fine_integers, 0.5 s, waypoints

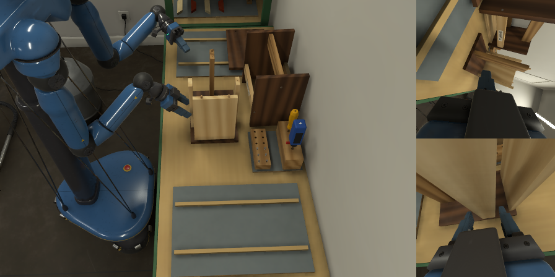R 465 -14 117, 71 3 -71, 3 -100 -1, 60. L 459 319 144, 59 -73 -35, 22 -27 94, 0. Base. Camera 526 -1026 1278, 1 59 -80, 100 -2 0
46505,-1405,11670,-28874,-403,-11929,5956,45855,31949,14383,18396,6493,4538,0,0,0,0

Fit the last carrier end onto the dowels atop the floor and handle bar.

41006,2180,12853,-28231,-1580,-10396,1956,45827,31933,14391,18397,6493,4539,0,-10,6,1
